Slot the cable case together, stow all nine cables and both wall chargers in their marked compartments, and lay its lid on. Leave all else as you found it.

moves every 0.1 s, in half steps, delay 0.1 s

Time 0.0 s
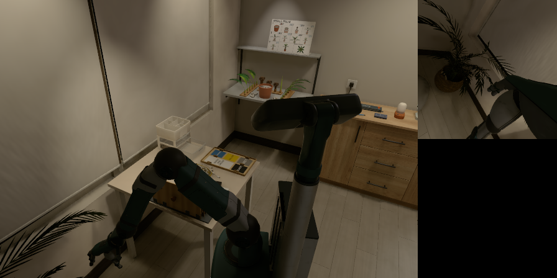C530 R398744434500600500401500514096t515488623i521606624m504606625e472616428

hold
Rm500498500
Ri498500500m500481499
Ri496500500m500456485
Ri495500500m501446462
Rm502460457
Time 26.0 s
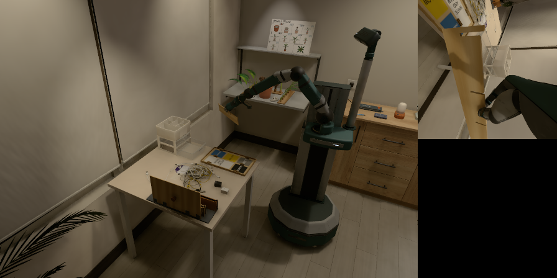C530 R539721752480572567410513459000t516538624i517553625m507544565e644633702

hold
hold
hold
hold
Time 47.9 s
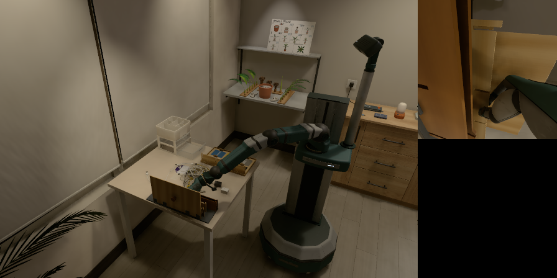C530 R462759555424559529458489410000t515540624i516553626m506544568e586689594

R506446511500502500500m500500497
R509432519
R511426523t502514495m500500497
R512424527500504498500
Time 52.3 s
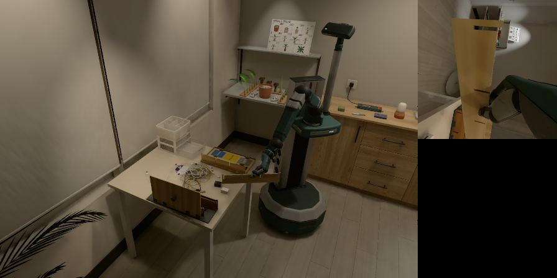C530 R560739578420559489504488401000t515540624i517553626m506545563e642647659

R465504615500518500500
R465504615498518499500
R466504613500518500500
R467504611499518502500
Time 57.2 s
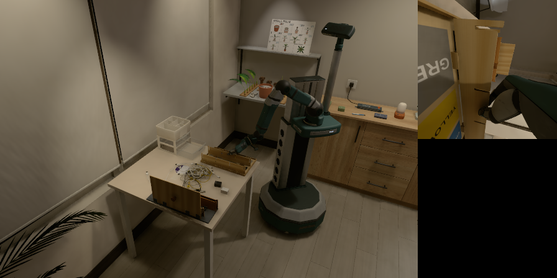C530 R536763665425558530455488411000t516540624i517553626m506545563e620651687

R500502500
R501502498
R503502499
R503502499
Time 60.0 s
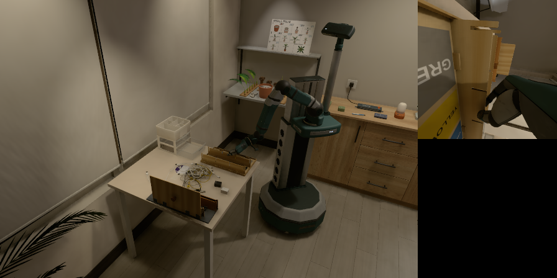C530 R537762665425558530455488411003t515534624i516560626m506543573e620651687

R499424497m500500501
R497412486500498500500
R490414466500494500500
R480444434500490500500
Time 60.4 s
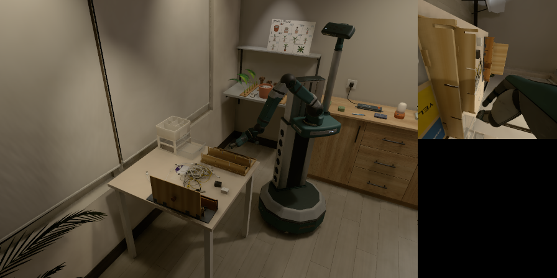C530 R536747662424558529456488411003t515534624i516560626m506544574e627641689

R474478404500486500500
R471502391501484498500
R468506387502484501500
R471508386502484501500
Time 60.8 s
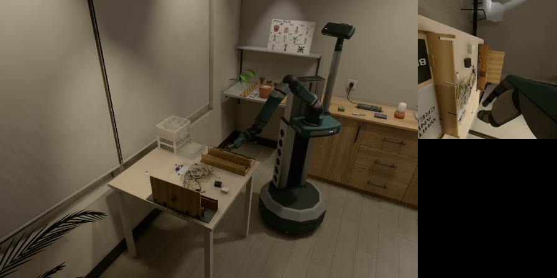C530 R530742643422559522465489407003t515534624i516560626m506544574e630641684

R473510387500486500500
R475510388499486502500
R474508390499486502500
R474508390499488502500
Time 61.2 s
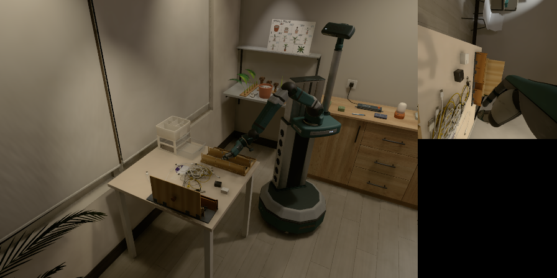C530 R524744621420558515475489404003t515534624i516560626m506544574e626650675

R477508397500488500500
R486506431
hold
hold
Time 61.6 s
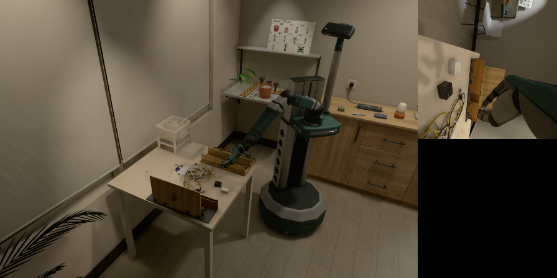C530 R520745604419558510481490402003t515534624i516560626m506544574e624661667

hold
hold
R501500498
B502500499
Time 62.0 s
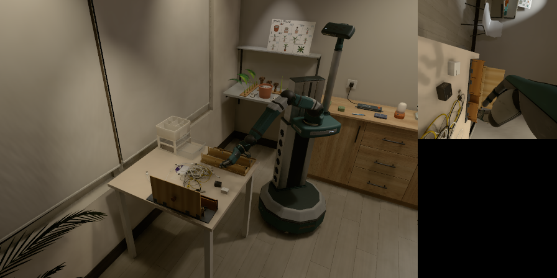C530 R520745604419558510481489402003t515534624i516560626m506544574e624661667

B508500497
B517500495
B527500492
B536500490
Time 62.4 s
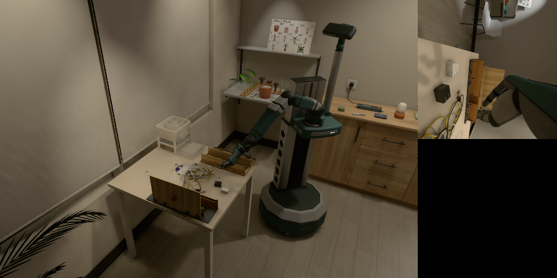C530 R520745600419558510480489403003t515534624i516560626m506544574e624661662

B545499487
B552499484
B559499483
B563499483
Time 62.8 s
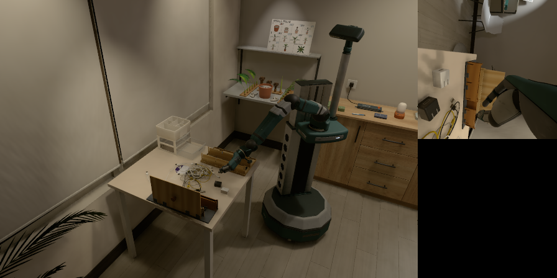C530 R519745589420558513476489404003t515534624i516560626m506544574e625661649

B568499480
R499500502 B572499478
B574499478
B574498478
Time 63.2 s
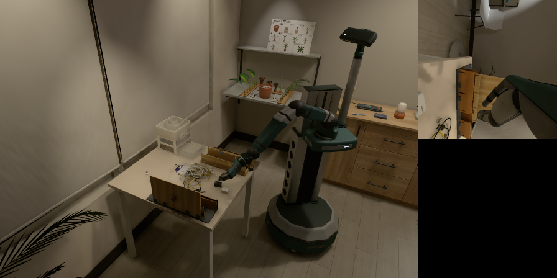C530 R517745569421558519470489405003t515534624i516560626m506544574e627660619

B573498478
B571498479
B568499481
B564499482
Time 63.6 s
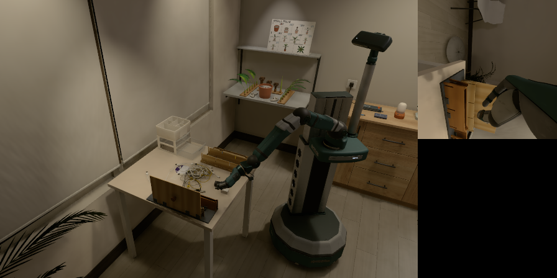C530 R513745553422558523464489407003t515534624i516560626m506544574e626660600

R500500500 B558499483
B551499484
B544499488
B536500491
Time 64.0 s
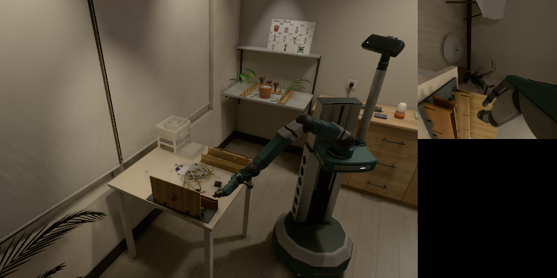C530 R509745537423558527460489409003t515534624i516560626m506544574e624661576

B527500493
B517500495
B508500496
hold
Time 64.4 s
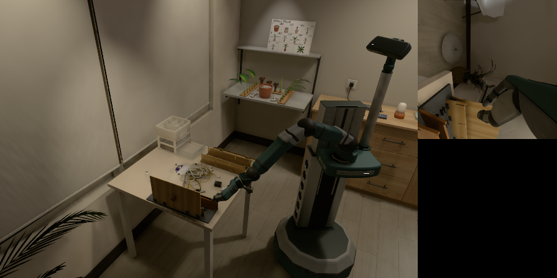C530 R508745532423558528458489410003t515534624i516560626m506544574e624661569

hold
hold
hold
R480530491501500503500
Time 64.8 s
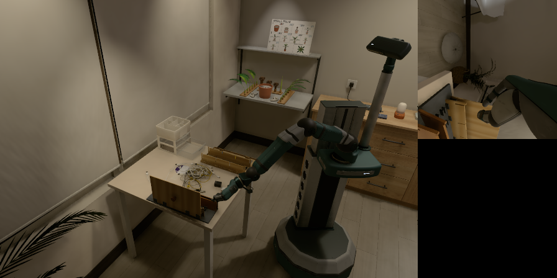C530 R508745532424558528458489410003t515534624i516560626m506544574e624661569

R459562485503498505500
R453580483503498505500
R462572488
R474560496
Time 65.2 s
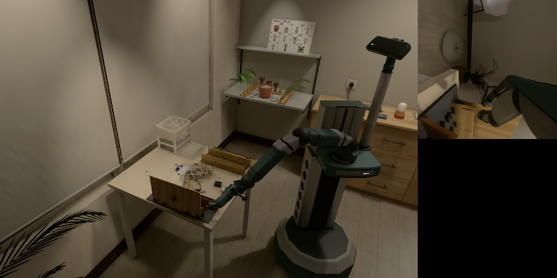C530 R501757530422556528459489409003t515534624i516560626m506544574e619673567

R479552502499500502500
R481534507499502502500
R482518509
R482508509
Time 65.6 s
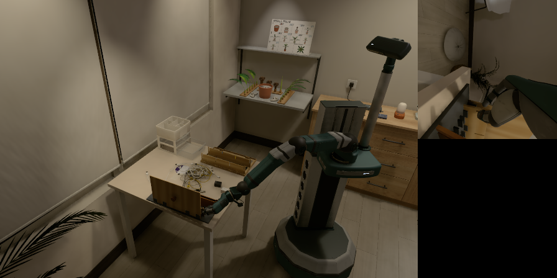C530 R496766531422555529458489410003t515534624i516560626m506544574e616687567

R483506507500502500500
R490504505
hold
Ri499502500
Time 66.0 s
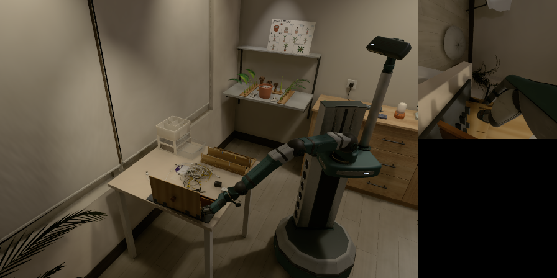C530 R493767532422555530458489410002t515534624i516558625m506544574e615690567

hold
Ri499503500
Ri499503501
R498500499
R499500497i499504501
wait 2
R499500497t500505500i500498501
hold
Ri500496500
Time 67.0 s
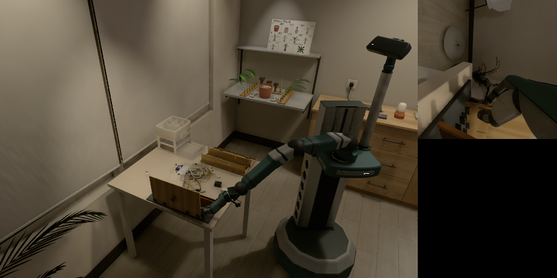C530 R493767532422555530458489410001t515535624i516557625m506544574e615691567

R498500499t500504500i501494500
Rt501502499i501497499
R500500500t501507497i501493497m500500498
R509498497499500497500t502512495i502490495m500500497
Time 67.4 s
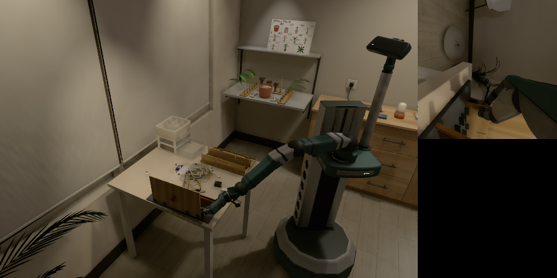C530 R493767531422555530458489410000t515538624i517554626m506544574e615691567

R520498492497500495500t502513495i502489495m500500497
R533496483496500492500t501511496m500500497
R540496479494500487500t501509497i501491497m500500497
R552496475492500485500t500505499i500495499m500500497
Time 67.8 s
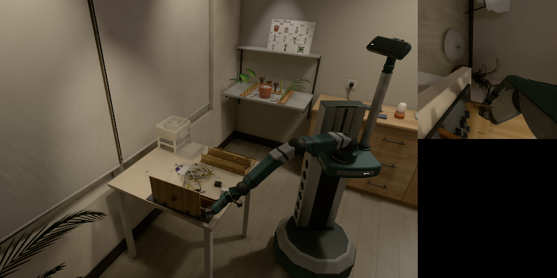C530 R497767529424558529458489410000t515540623i517553625m506544571e616687566

R560498471493500483500t501504499m500500497
R563498468493500483500i501495498m500500497
R563498468491500482500t501506498i501494497m500500497
R563498468493500483500t501508497i501493497m500500497
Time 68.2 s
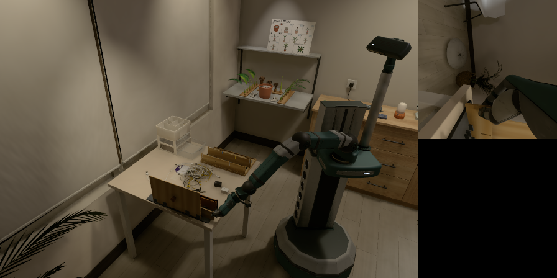C530 R510767523432569525456488411000t515539624i516553625m506544566e620674563

R562498470492500485500t501509497i501492497m500501498
R558498470494500486500t502510497i502490497m500501498
R551498472494500487500
R543498478495500490500t502511496i502489495
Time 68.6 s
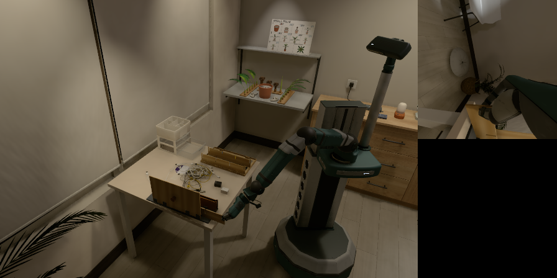C530 R522767517438576522455489411000t515539624i517553625m506545564e623668561

R535498482497500491500
R521498488
R508500494499500497500i502489496
hold
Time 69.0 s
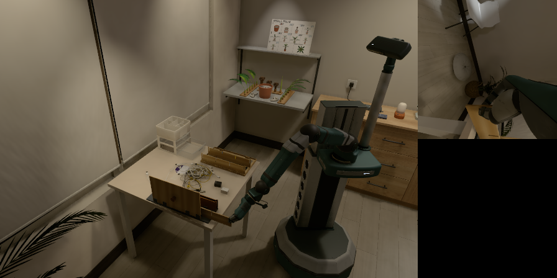C530 R529766514443580520454489412000t515540624i517553625m507545563e626664559

hold
Rt501508498i501492497
Rt500503499i500497499
Rt500499500i500501500
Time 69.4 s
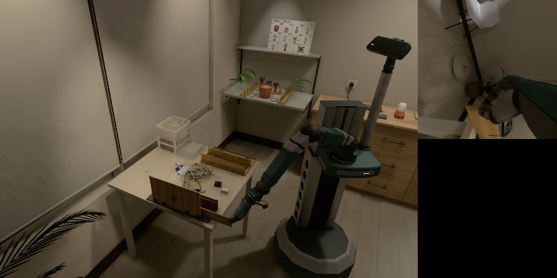C530 R529766513443580519454489412000t515540624i517553625m507545563e626664559

Rt500497500i500503500
Rt500496500i500504500
hold
Ri499503500m500500502
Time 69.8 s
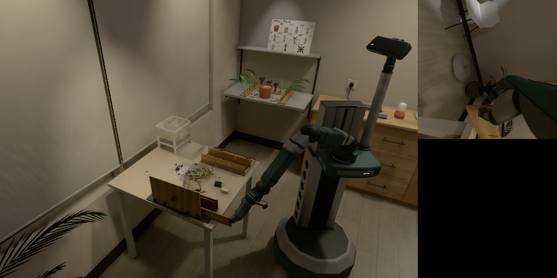C530 R529766513443580519454489412000t515536624i517557625m507545563e626664559

Rt500499500i499502500m500500504
R500496500t500499500i499502500m500500505
R496478499m500497505
R485462500t500499500m500498505
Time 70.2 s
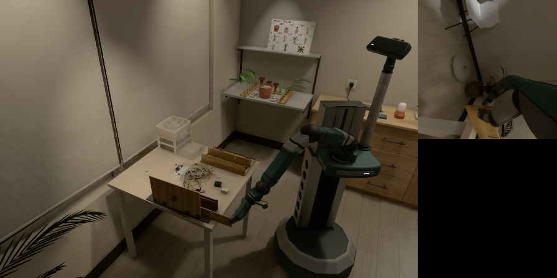C530 R529766513443580519454489412003t515535624i516560625m507545567e626663559

R460462514504500508500m500500505
R433476531508500515500
R417490543508500520500m500500502
R414494544510500520500m500500502
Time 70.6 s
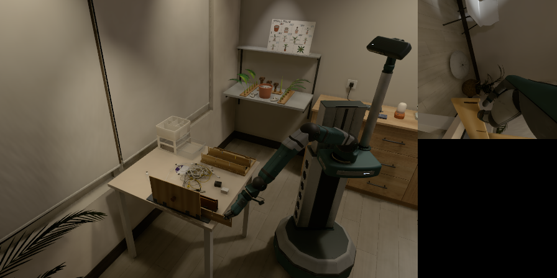C530 R519759517438575522455489411003t515534624i516560625m507544573e624666562

R421498544510500520500
R428502540508500520500
R436506536508500520500
R443508532509500518500
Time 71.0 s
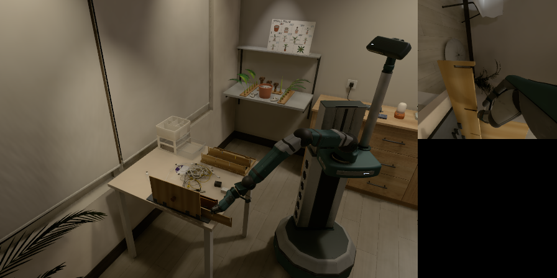C530 R503759526428565527456489411003t515534624i516560625m507543575e618677566

R457514524506500514500
R472520516505500510500
R486524510504500508500
R494520506
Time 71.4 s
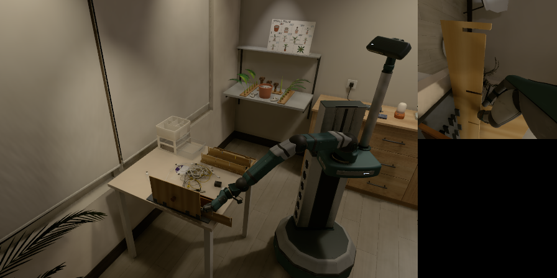C530 R495761530424557529457489410003t515534624i516560625m507543575e616685567

R497514503i499502501
Ri499503501
hold
Ri499504501
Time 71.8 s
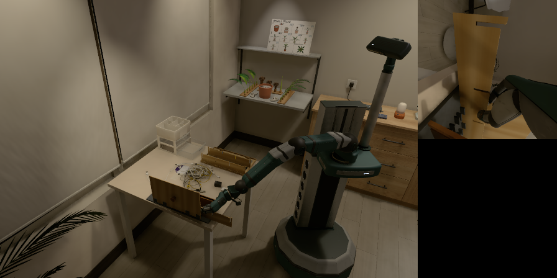C530 R494764531422556530458489410002t515534624i516558625m507543575e615688567

Rt500503501i500497501
R500500500
R501500503t500504500i501494500
R503500505499500502500t500506500i501494499
R503500505501500503500t500506500
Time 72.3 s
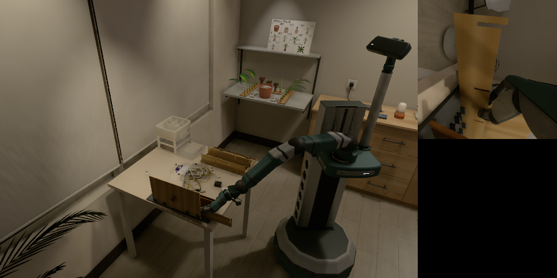C530 R494764531422556530458489410000t515537625i516554626m507543575e616688567

Rt500503499i500495499
Rt501507497i502490497m500500498
Rt502511495i503485494m500500497
R500498500t502514495m500500497
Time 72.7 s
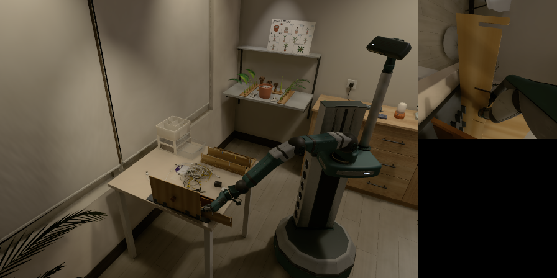C530 R494764532422555530458489410000t515538625i517552626m507544573e616687567

R500490500t501514495m500500497
R500478500m500500497
R500470500m500500497
R502468501
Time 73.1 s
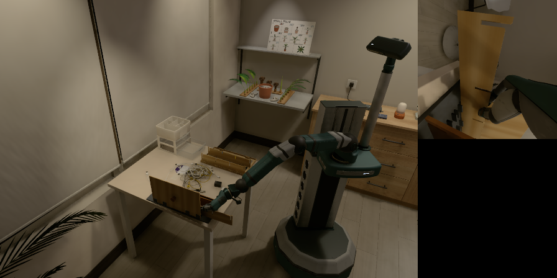C530 R494761532422555530458489410000t516539624i518552626m507544569e616686567

R504460506t501513495m500500497
R505446510500502500500
R509434518t502513495m500500497
R512426523
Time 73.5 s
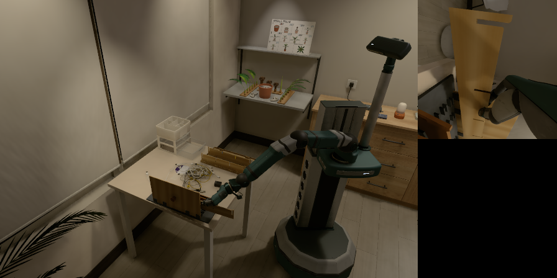C530 R495752533422555530457489410000t515539624i518552626m507544566e617678568

R512424527500504500500m500501497
R512428527
R507454519
hold
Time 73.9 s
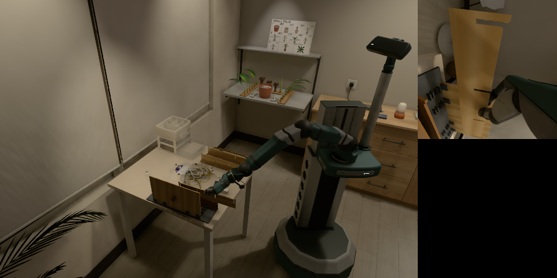C530 R498737538422554532456489411000t515539624i518552626m507545563e621665571

hold
hold
hold
hold
B498500501
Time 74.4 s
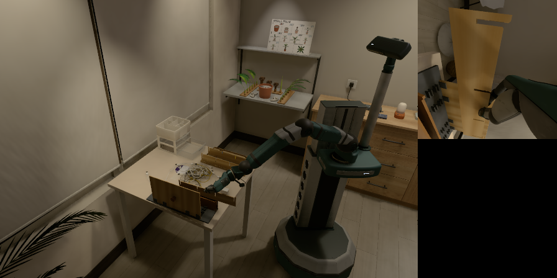C530 R498737539422555532456489411000t515539624i518552626m507545563e622663572

Rt503513496 B493500502
R502498501 B484500505
B475500507
B466500510
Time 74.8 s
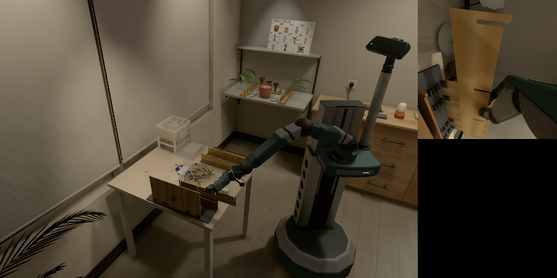C530 R498737541422555531456489411000t516539624i518552626m507545563e622663577

B458500512
B450499514
B444499516
B439499517
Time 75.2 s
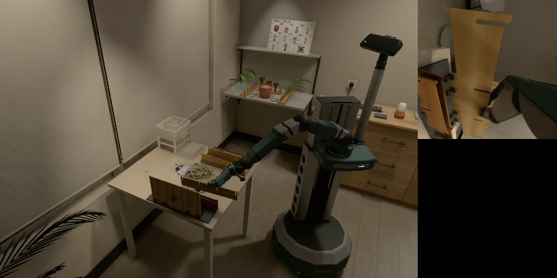C530 R500737550421555529459489410000t516539624i518552626m507545563e623663588

B434499517
B430499519
B427499520
R501500498 B426498520
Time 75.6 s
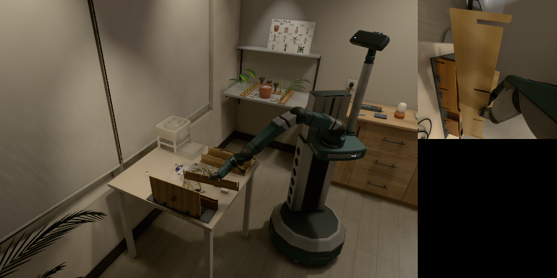C530 R504737570420555524464489407000t516539624i518552626m507545563e624663618

B426498520
B426499519
R498498504 B427499518
Rt504513495 B430499519
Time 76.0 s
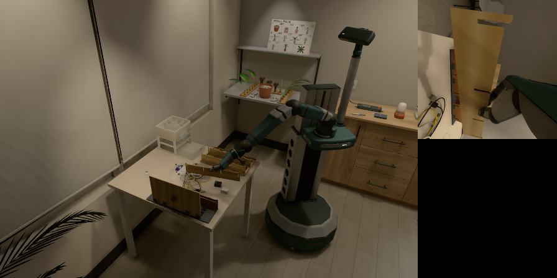C530 R506737587419555520469489406000t516539624i518552626m507545563e624663638

R502500496 B434499519
R500500500 B439499516
B445499515
B451499513
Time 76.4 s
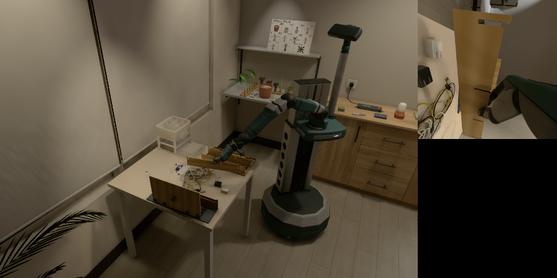C530 R507737606418555516474489404000t516539624i518552626m507545563e622663666

B459499511
B467499509
B475499506
B484500503
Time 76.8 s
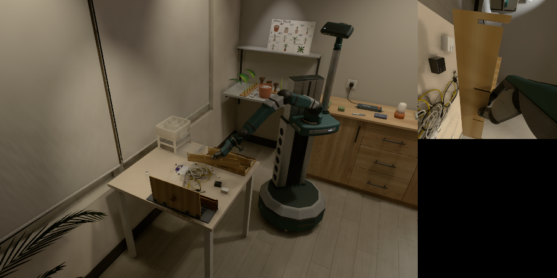C530 R507737615417555513477489403000t516539624i518552626m507545563e620663676

B492500500
hold
hold
hold
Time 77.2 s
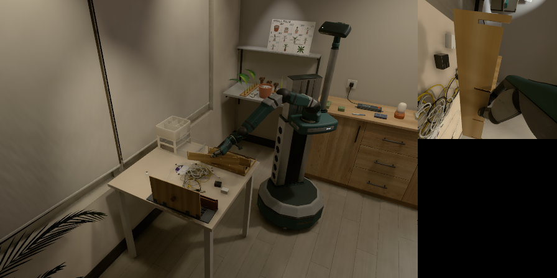C530 R507737619417555513478489403000t516539624i518552626m507545563e620663681

hold
R524502541499504502500
R550506580497508501500
R563506604497510501500
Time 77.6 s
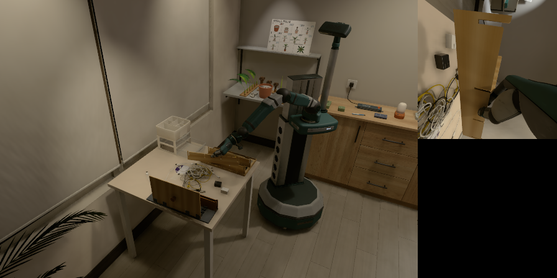C530 R510737624417554514476488404000t516539624i518552626m507545563e622657683

R563508604497510501500
R558510604497510501500
R558508604497512501500
R558508604497512501500
